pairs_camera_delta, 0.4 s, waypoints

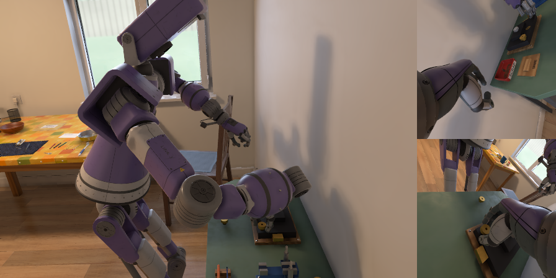R 171 271 957, 7 92 38, -58 -27 77, 31, tips 15 24 124, 24 70 125, 7 70 125, -10 40 66. L 152 35 1324, 40 82 41, -70 -2 72, 10, tips 18 -29 107, 18 -64 108, 6 -44 74, -10 -41 66. Base. Camera 686, -6 -92 -38

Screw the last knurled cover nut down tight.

R: position x=+1 y=+0 z=+2 rotation rx=-2.8 ry=-39.1 rz=-15.9 grip=-11 thumb thumb_x=+0 thumb_y=+6 thumb_z=+0 index index_x=+0 index_y=-5 index_z=+0 middle middle_x=+0 middle_y=-5 middle_z=+0 ring ring_x=+0 ring_y=+0 ring_z=+0 | L: position x=+0 y=+0 z=+0 rotation rx=-0.1 ry=+0.0 rz=+0.0 thumb thumb_x=+0 thumb_y=+1 thumb_z=+0 index index_x=+0 index_y=+0 index_z=+0 middle middle_x=+0 middle_y=+0 middle_z=+0 ring ring_x=+0 ring_y=+0 ring_z=-1
